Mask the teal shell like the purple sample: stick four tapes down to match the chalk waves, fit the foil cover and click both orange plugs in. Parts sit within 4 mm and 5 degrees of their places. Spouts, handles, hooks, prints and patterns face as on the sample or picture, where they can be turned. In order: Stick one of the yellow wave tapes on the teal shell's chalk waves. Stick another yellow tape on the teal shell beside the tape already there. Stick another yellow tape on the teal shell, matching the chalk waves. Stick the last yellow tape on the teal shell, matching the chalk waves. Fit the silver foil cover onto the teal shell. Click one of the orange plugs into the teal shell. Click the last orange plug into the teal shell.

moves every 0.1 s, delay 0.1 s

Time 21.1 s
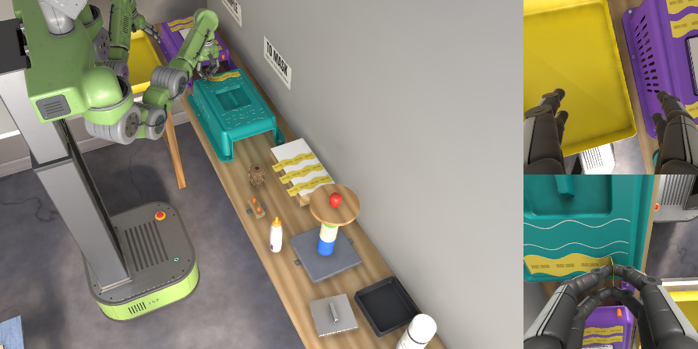C550 R448782625491599511408496460000t518497645i518506646m482505645r482496645e427732546 L375777676503596527599492515126t518574647i518426647m482426647r482574647e366758594

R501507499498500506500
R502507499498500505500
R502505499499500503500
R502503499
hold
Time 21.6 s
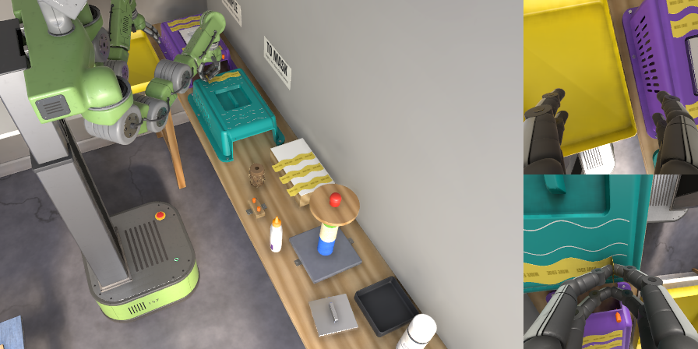C550 R448784625482598507409486461000t518498645i518507646m482505645r482496645e431728549 L375777676503596527599492515126t518574647i518426647m482426647r482574647e366758594

Rt500524485i500454458
hold
Rt500501500i500488491m500496496r500501500
Rt500501500i500510500m500512502
Rt500501500i500508499m500512502r500501500
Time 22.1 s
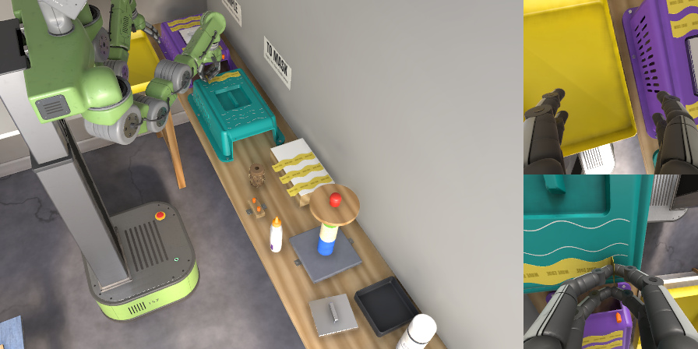C550 R448785625482598507409486461000t518499644i518511646m482508645r482495645e431728549 L375777676503596527599492515126t518574647i518426647m482426647r482574647e366758594

Rt500499501i500509499m500514503
Rt500498501i500510499m500514502
Ri500512500m500514501
Ri500515501m500513500
Ri500518502m500513499
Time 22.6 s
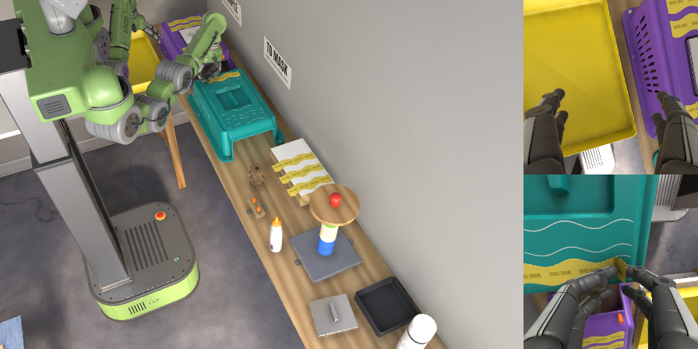C550 R449785626482598507409486460003t518502643i518521646m482527648r482496645e431728549 L375777676503596527599492515126t518574647i518426647m482426647r482574647e366758594

hold
hold
R497498498i500516500m500509499
Ri500516500
Ri500514499
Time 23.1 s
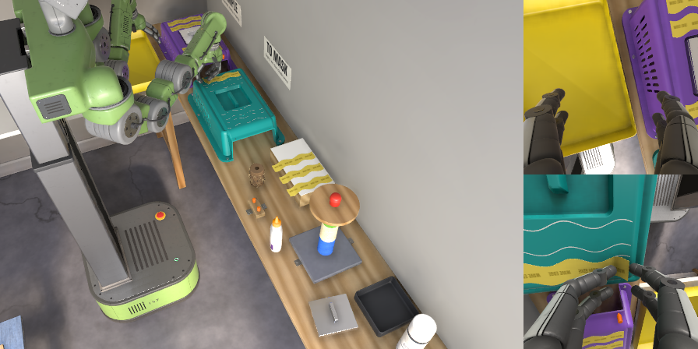C550 R449785625482598507409486460021t518500644i518537648m482541647r482496645e431728549 L375777676503596527599492515126t518574647i518426647m482426647r482574647e366758594

R500494499501500498500t500474503i500482499m500479500r500482502
R502485500503500495500t500467502i500483499m500482500r500478501
R508481502505500490500t500475501
R516485506506500486500t500494500r500491500
R523491509507500484500t500503500m500499500
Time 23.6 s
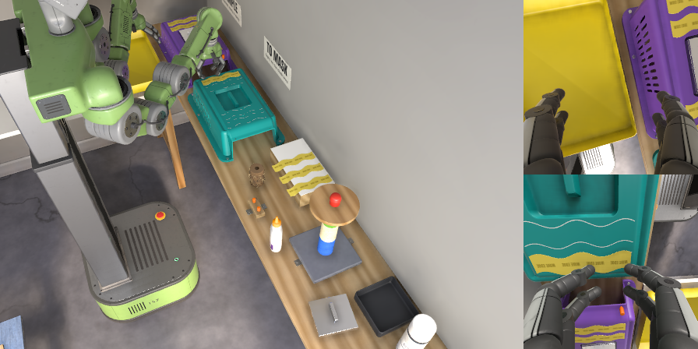C550 R451780627492599512408497460042t518469646i518527647m482527646r482476646e429729548 L375777676503596527599492515126t518574647i518426647m482426647r482574647e366758594

R526493511508500483500t500504500
R527494511508500482500
R527494511508500482500
R529495512508500483500
R531496513508500483500
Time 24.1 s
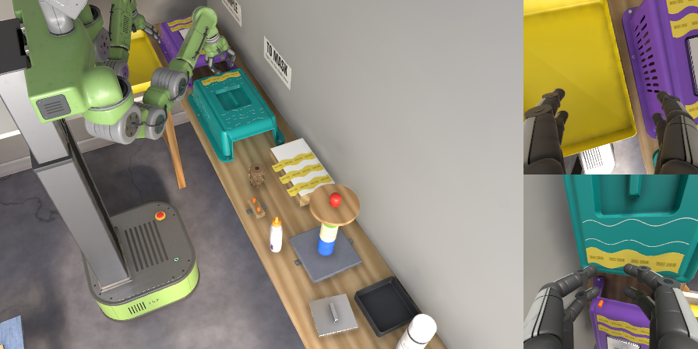C550 R466776633522595524413530462037t518473647i518526647m482526646r482475646e427734547 L375777676503596527599492515126t518574647i518426647m482426647r482574647e366758594

R533501514507500486500
R533509514504500492500
R526514511502500497500
R513516504
R500514498
